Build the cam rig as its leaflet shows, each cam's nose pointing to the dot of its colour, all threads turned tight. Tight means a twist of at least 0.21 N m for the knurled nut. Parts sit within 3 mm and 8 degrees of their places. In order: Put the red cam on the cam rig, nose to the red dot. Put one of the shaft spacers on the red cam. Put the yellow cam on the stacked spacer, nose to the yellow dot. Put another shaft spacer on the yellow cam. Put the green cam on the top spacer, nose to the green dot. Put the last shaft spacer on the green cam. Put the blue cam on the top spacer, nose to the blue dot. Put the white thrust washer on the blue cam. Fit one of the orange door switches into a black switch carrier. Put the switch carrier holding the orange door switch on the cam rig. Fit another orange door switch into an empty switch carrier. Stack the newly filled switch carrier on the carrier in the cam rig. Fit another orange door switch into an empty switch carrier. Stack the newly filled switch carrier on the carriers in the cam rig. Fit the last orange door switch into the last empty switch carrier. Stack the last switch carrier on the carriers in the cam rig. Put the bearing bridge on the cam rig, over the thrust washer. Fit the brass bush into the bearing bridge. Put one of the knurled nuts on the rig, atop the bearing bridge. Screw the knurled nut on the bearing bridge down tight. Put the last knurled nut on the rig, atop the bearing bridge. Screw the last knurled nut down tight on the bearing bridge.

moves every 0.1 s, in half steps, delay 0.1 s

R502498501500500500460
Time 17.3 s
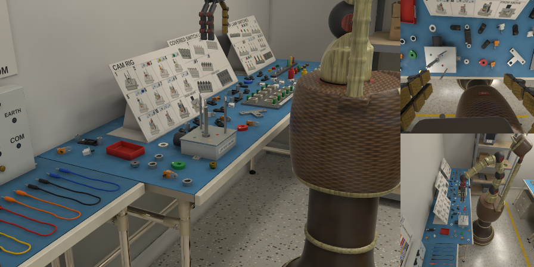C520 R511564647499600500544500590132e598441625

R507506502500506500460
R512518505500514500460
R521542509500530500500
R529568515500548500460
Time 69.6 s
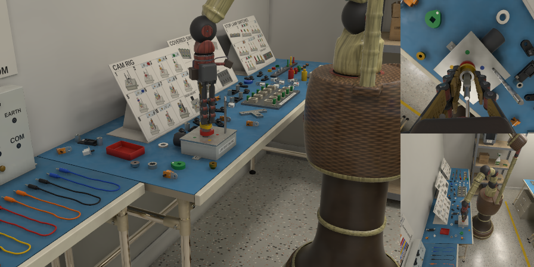C520 R499621609500600500467500594026e565472628

hold
hold
hold
hold
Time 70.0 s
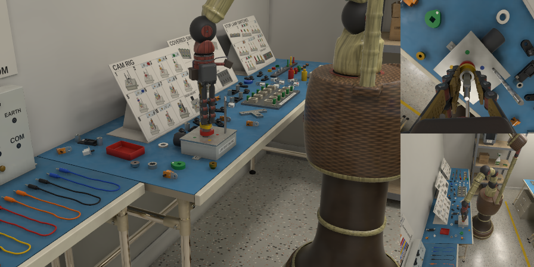C520 R499621609500600500467500594034e565473628

hold
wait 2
R502486501500500500515
R502472500
R502448500
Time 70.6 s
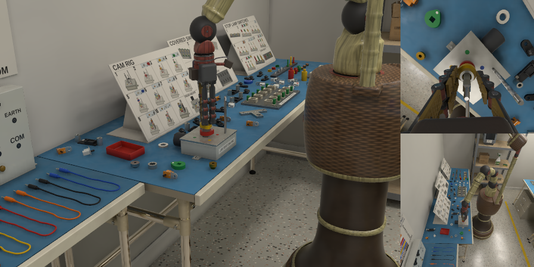C520 R499620609500600500467500594037e566471628

R504428501
R502416500
R499418496500504500500
R487438481500516500500
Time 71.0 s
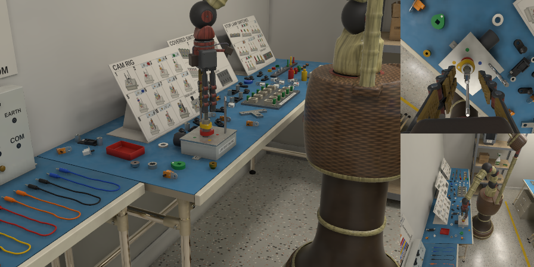C520 R499606609500600500467500594052e574464630

R471460460500530500500
R452494434500550498500
R439524415500564500500
R435556407502568500500
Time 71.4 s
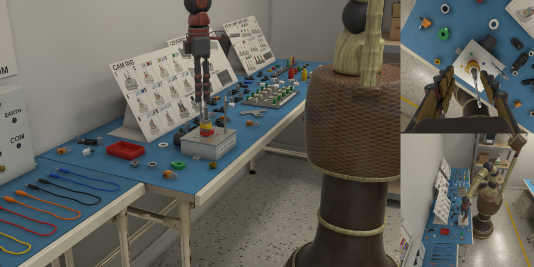C520 R492601599500600500493500600052e568468624

R440576412500566500500
R450590426499558502500
R463596443499544502500
R479596468499526502500
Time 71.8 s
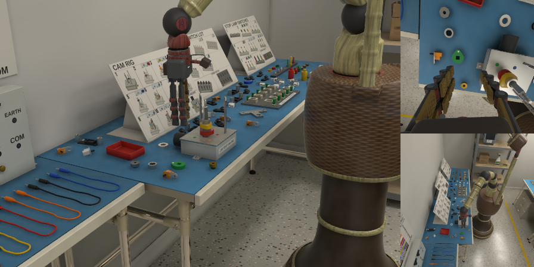C520 R479617582501600501536499593052e555486613

R493586487
R502562500
R505536503499500504500
R502514501
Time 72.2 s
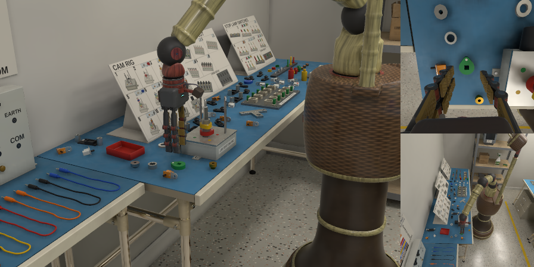C520 R477633579501600501543499590052e550494610

R504502501
R502496501498500500500
R502496501
hold
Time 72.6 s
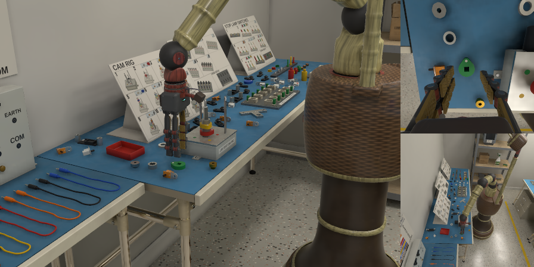C520 R477635579500600500543500590052e550495610

R502498500
R502508500
R502522501
R504542501500502500500
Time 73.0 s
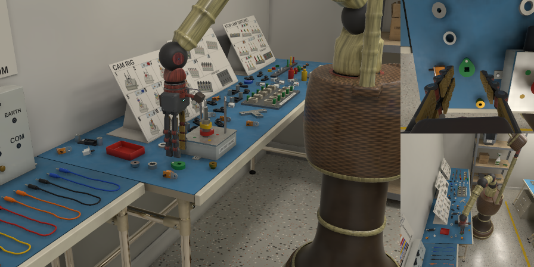C520 R477636579500600500543500590052e549497610

R504552501
R504542499
R502520500
R502502501
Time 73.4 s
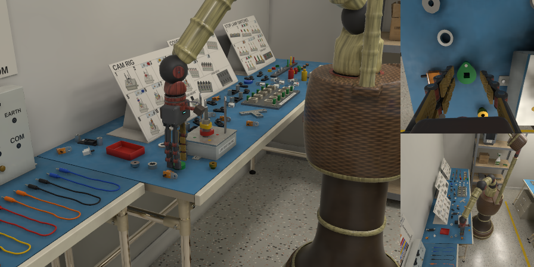C520 R477646579501600500544500590052e546502609

R505498503
hold
hold
R502496500500500500477
